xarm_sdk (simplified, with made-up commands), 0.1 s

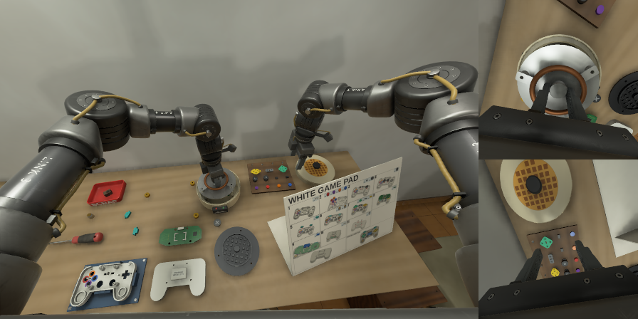R 636 -257 133, 0 0 -100, -99 -11 0, 64. L 570 70 99, 0 0 -100, -94 -35 0, 32. Base. Camera 156 -28 700, 65 1 -76, -1 -100 -2
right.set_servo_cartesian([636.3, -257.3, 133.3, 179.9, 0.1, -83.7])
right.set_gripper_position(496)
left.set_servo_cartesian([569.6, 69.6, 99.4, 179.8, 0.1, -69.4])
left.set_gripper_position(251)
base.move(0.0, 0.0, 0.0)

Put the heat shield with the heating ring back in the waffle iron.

right.set_servo_cartesian([635.9, -257.7, 133.3, 179.9, 0.0, -83.7])
left.set_servo_cartesian([570.1, 66.6, 90.7, 179.9, 0.1, -69.4])
left.set_gripper_position(0)
base.move(0.3, -0.2, 0.0)
